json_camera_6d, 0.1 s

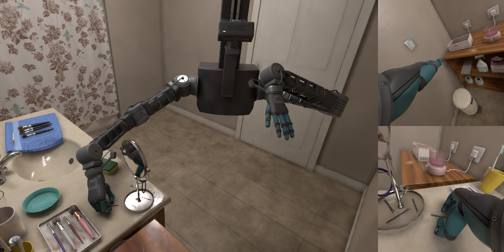R -294 311 858, 33 82 47, 7 48 -87, 8, tips 17 30 106, 18 64 108, 6 44 74, -10 40 66. L 318 17 871, -1 92 39, -5 -39 92, 30, tips 56 -104 75, 27 -144 97, 4 -153 102, -17 -145 97. Base. Camera 690, 2 -87 -48
{"right": {"position": [-0.294, 0.311, 0.858], "rotation": [0.942, -0.320, -0.099, 0.070, 0.479, -0.875], "gripper": 0.008, "thumb": [0.017, 0.030, 0.106], "index": [0.018, 0.064, 0.108], "middle": [0.006, 0.044, 0.074], "ring": [-0.010, 0.040, 0.066]}, "left": {"position": [0.318, 0.017, 0.871], "rotation": [-0.999, 0.007, -0.053, -0.052, -0.388, 0.920], "gripper": 0.030, "thumb": [0.056, -0.104, 0.075], "index": [0.027, -0.144, 0.097], "middle": [0.004, -0.153, 0.102], "ring": [-0.017, -0.145, 0.097]}, "base": [0.000, 0.000, 0.000]}

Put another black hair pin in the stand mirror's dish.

{"right": {"position": [-0.294, 0.313, 0.859], "rotation": [0.942, -0.320, -0.099, 0.070, 0.479, -0.875], "gripper": 0.001, "thumb": [0.017, 0.035, 0.106], "index": [0.018, 0.059, 0.108], "middle": [0.006, 0.044, 0.074], "ring": [-0.010, 0.040, 0.066]}, "left": {"position": [0.318, 0.017, 0.871], "rotation": [-0.999, 0.007, -0.053, -0.052, -0.388, 0.920], "gripper": 0.030, "thumb": [0.056, -0.104, 0.075], "index": [0.026, -0.143, 0.097], "middle": [0.004, -0.154, 0.101], "ring": [-0.017, -0.145, 0.097]}, "base": [0.000, 0.000, 0.000]}
